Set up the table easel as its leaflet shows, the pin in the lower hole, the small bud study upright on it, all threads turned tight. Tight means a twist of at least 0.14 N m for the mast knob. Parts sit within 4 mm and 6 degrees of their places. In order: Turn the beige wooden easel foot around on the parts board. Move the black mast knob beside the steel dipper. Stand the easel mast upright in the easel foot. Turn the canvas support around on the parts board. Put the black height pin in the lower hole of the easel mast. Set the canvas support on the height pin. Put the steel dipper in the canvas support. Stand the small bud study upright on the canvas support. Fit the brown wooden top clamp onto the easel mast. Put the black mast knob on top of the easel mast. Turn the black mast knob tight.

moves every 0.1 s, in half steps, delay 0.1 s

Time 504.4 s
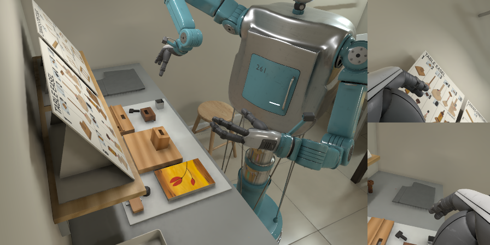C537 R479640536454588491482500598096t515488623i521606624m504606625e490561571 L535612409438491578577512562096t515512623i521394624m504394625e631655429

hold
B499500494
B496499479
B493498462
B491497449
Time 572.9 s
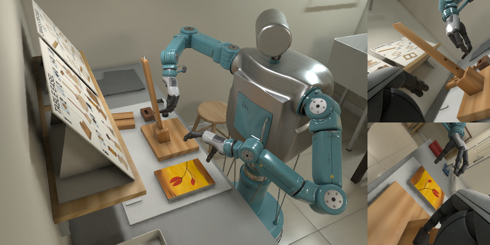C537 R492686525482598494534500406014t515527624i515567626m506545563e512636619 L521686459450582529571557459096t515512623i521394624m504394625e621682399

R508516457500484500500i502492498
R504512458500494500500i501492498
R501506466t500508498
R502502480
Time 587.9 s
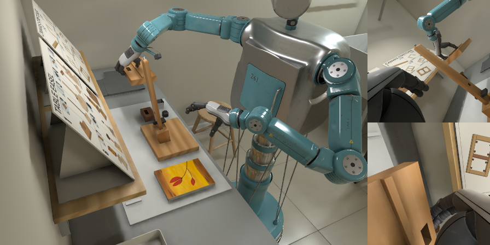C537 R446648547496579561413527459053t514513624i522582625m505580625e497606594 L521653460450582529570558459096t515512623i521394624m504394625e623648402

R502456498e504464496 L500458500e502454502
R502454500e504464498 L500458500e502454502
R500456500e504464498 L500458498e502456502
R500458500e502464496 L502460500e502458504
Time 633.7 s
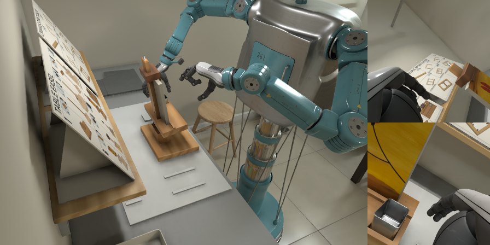C537 R478680548513598484406507465090t515494624i522599625m505600626e522598623 L510617454450582529571558459048t515496624i515411625m506456574e612617402

R524590546515500513500
R524590544515502511500
R524586544515502511500e511540493
R519570536511500511500e511534495
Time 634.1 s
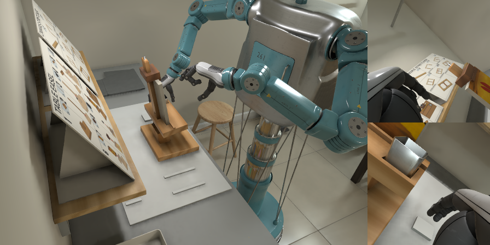C537 R483700559505600495406503467090t515494624i522599625m505600626e524605623 L510617454450582529571558459048t515496624i515411625m506456574e612617402

R514550525509500509500
R509526515
R501508506
hold
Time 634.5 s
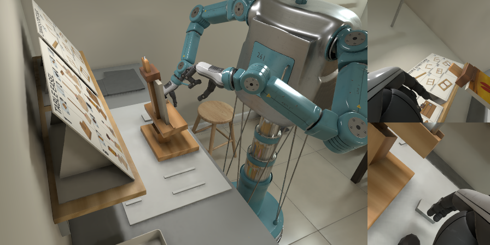C537 R485709564500600500406500467090t515494624i522599625m505600626e526611623 L510617454450582529571558459048t515496624i515411625m506456574e612617402

hold
R498512498t500503500i500497500m499498500
R498524498t500509500i500491500m499492500
R500532500t500512500i500488500m500488500
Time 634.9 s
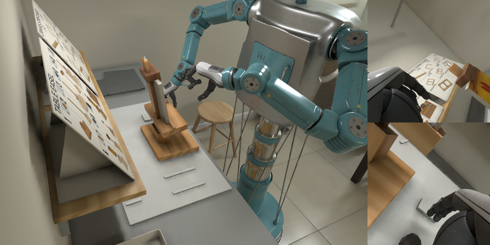C537 R485711563500600500406500467087t516495624i522597625m504599626e527612622 L510617454450582529571558459048t515496624i515411625m506456574e612617402

R502534500t499512500i500489500m500488500
R500532500t499511500i500488500m500488500
R500526500t500512500i500488500m500488500
R500516500t500511500i500488500m500488500
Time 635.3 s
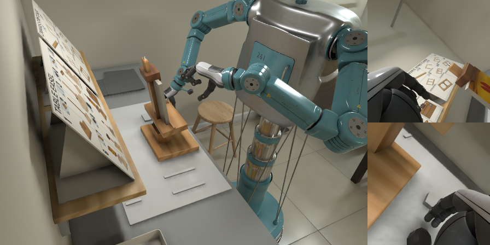C537 R485718563500600500406500467058t515510625i521582626m504584626e528618620 L510617454450582529571558459048t515496624i515411625m506456574e612617402

Rt500510500i500488500m500488500
Rt500509500i500494500m500494500
Rt500508500i500495500m500494500
Rt500503500m500496500
